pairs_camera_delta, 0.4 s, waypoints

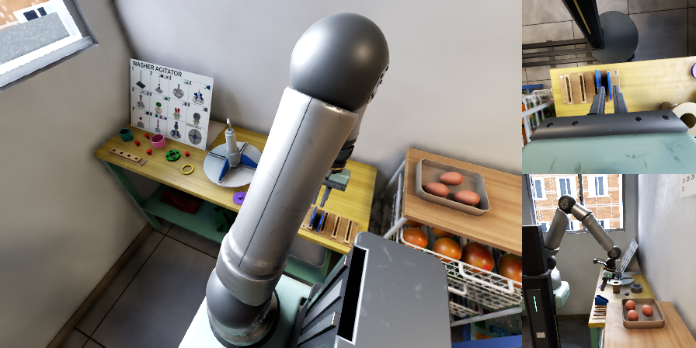R 176 83 711, -14 84 53, -92 -31 25, 14. Camera 712, 0 -63 -77

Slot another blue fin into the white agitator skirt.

position x=-1 y=+38 z=+47 rotation rx=+0.0 ry=+0.4 rz=+0.0
